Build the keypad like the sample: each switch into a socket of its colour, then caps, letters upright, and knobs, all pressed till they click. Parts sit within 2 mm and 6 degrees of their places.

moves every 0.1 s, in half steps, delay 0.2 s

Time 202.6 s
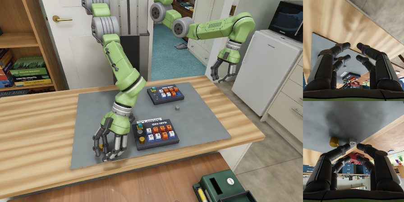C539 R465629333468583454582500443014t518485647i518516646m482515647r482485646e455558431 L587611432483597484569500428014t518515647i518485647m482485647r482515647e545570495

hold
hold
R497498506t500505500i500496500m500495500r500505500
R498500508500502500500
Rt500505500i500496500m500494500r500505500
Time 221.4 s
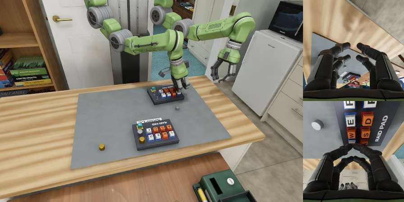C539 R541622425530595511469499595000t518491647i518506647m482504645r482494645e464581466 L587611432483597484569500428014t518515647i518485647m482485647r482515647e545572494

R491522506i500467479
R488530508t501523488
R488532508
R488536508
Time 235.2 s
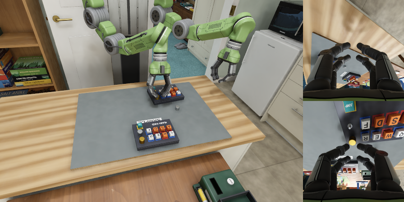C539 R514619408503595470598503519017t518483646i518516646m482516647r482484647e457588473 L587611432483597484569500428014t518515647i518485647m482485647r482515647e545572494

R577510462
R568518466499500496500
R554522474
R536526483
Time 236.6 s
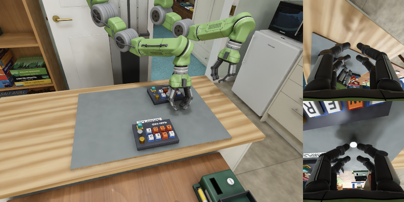C539 R535628397506595470598500519017t518483646i518516646m482516647r482484647e471579463 L587611432483597484569500428014t518515647i518485647m482485647r482515647e545572494

R500500502
Rt500505500i500496500m500495500r500505500
Rt500505500i500496500m500495500r500505500
Rt500499500i500495500m500495500r500505500
Rt500499500i500501500m500495500r500505500
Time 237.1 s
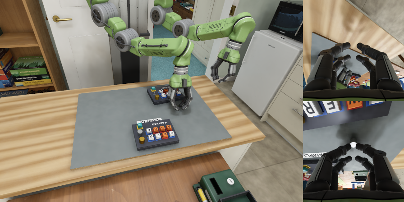C539 R535628397506595470598500519008t518489647i518513647m482511647r482489647e471579463 L587611432483597484569500428014t518515647i518485647m482485647r482515647e545572494

Rt500501500i500499500
Rt500508497i500491496m500492496r500508496
Rt500514494i500482492m500484491r500516491
R496498501t500517492i500476488m500478487r500522487
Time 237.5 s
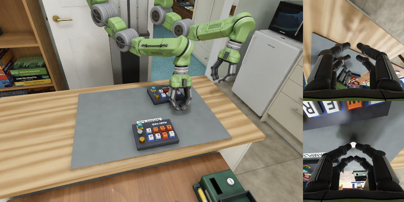C539 R535628397506595470598500519006t518490646i518512647m482506647r482493647e471579463 L587611432483597484569500428014t518515647i518485647m482485647r482515647e545572494

R495490503t500513494i500480491m500483491r500517491
R495478505t500512495i500482492m500485493r500515493
R483460513t500507497i500489495m500492496r500508496
R466452526
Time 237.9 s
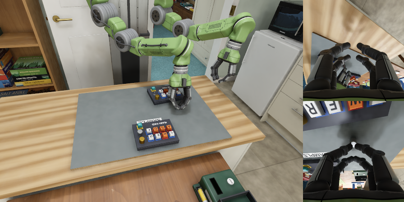C539 R535626398506595470598500519004t518491646i518511647m482505646r482495646e471579463 L587611432483597484569500428014t518515647i518485647m482485647r482515647e545572494

R443454542i500488495m500491496r500510496
R428458555500500500500t500509496i500486494m500488494r500512494
R424470556t500511495i500483492m500486493r500514493
R428480553t500513494i500481491m500484492r500516492
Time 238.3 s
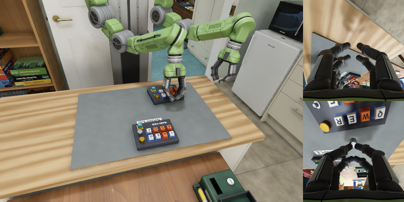C539 R524616406507595469598500520004t518491646i518511647m482506646r482494646e463584469 L587611432482597484569500428014t518515647i518485647m482485647r482515647e545572494

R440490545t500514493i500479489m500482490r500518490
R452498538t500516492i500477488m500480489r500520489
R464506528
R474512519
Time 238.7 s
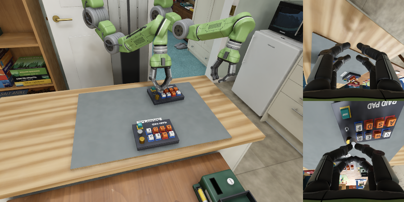C539 R511614416507595469598499520004t518491646i518511647m482505645r482495645e453589477 L587611432482597484569500428014t518515647i518485647m482485647r482515647e545572494

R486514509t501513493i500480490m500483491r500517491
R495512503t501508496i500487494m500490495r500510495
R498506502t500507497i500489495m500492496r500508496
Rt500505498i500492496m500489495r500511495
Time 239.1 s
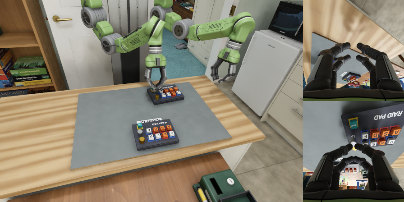C539 R509617418506595469598500520000t519495644i518506645m482505645r482494645e450591479 L587611432483597484569500428014t518515647i518485647m482485647r482515647e545572494

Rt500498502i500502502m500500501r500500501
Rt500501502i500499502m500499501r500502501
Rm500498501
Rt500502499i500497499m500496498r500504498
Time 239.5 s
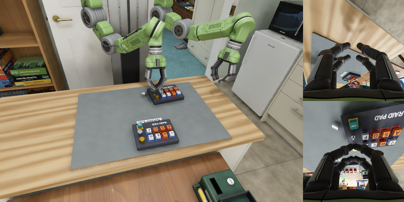C539 R509617418506595470598500519000t518493646i518508646m482507647r482493647e450591479 L587611432483597484569500428014t518515647i518485647m482485647r482515647e545572494

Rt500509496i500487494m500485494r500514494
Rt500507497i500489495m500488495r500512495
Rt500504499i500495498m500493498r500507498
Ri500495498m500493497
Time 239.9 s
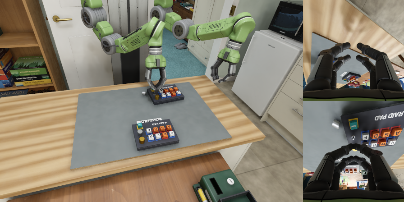C539 R509617418506595470598500519000t518495646i518506646m482505647r482494647e450591479 L587611432483597484569500428014t518515647i518485647m482485647r482515647e545572494

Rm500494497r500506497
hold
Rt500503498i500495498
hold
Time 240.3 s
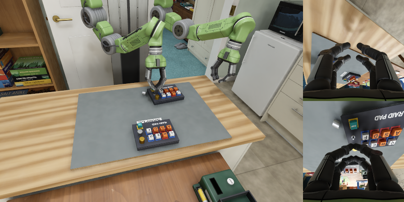C539 R509617418506595470598500519000t518494647i518506647m482506647r482494647e450591479 L587611432483597484569500428014t518515647i518485647m482485647r482515647e545572494

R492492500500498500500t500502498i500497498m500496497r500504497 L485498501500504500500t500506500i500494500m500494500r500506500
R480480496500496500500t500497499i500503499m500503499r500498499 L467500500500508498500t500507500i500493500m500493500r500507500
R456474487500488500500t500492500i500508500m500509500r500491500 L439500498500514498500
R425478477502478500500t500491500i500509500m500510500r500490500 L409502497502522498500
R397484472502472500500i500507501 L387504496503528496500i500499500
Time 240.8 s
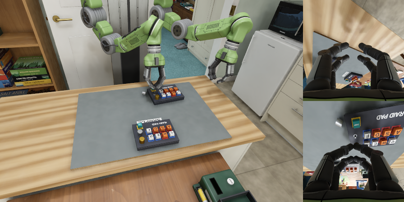C539 R504614416507595470597500524002t518491646i518509646m482509646r482491646e448591479 L581611431482597485565500424026t518521647i518479647m482479647r482521647e542573496

R384488467502468500500r500497500 L374506496503530494500
R381492465502466500500m500501500 L371506495503532496500
R383496465502464502500 L372508496503532496500
R383496465501464504500 L372510496503532496500
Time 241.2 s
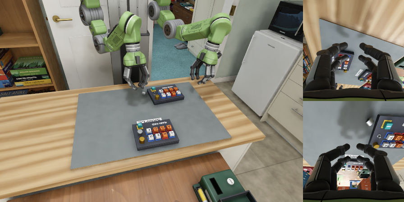C539 R481611409514596474589499546015t518484646i518516647m482516646r482484646e436591481 L555613430484598491546499411028t518522647i518478647m482478647r482522647e531574501

R383496465501466504500t500501500i500499500m500499500r500501500 L373512496502534498500
R383498465502466502500 L373514496500534498500
R380500466502464502500 L373516496501532496500
R380498466499464504500 L376516496501530496500
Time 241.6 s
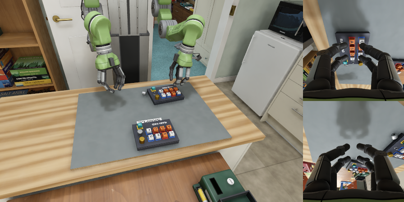C539 R456610401519596480574499567014t518485646i518515647m482516646r482485646e429588479 L528615429486599496523500403028t518522647i518478647m482478647r482522647e524577504

R382498467499466504500 L383518495500530498500
R388500468499468504500 L395522496500528498500
R394500471501468504500 L405526496500524498500
R403500473501470504500 L425530498500518500500
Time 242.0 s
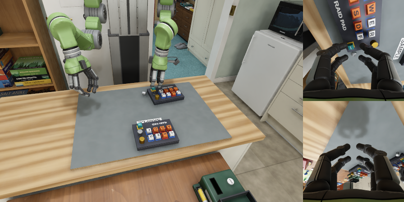C539 R431611394523596486554499584014t518485646i518515647m482515646r482485646e422583473 L503620428489599500501500400028t518522647i518478647m482478647r482522647e519579502

R413498477499474504500 L449536500498514502500
R426498482500478502500 L473540501498508502500
R440498486500482502500 L489536502
R453498489499486504500 L500526502
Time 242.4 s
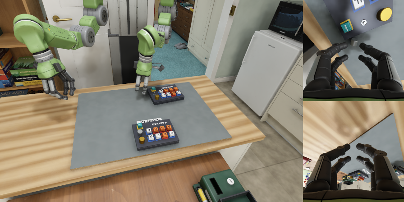C539 R411611389524597492537499593014t518485646i518515647m482515646r482485646e415576464 L490627428490599501490500400028t518522647i518478647m482478647r482522647e517583500

R465500491497490504500 L504516503
R476500495498494502500 L502508500
R486498497500496500500
R494496499
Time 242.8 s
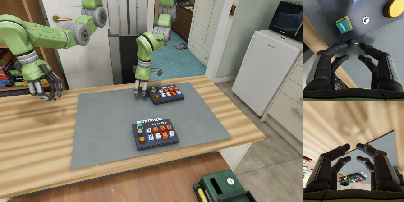C539 R403611386524597493529500596014t518485646i518515647m482515646r482485646e412573461 L490632428489599501490500400028t518522647i518478647m482478647r482522647e517585500

L502498502500500500500
R502498502
hold
hold
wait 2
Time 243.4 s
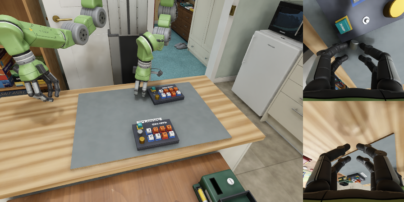C539 R402611386524597494528499596014t518485646i518515647m482515646r482485646e411573460 L490632428489599501490500400028t518522647i518478647m482478647r482522647e517585500

R504498503 L504500503
R506498503
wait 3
L504498501t500495500i500505500m500506500r500495500
L504500501
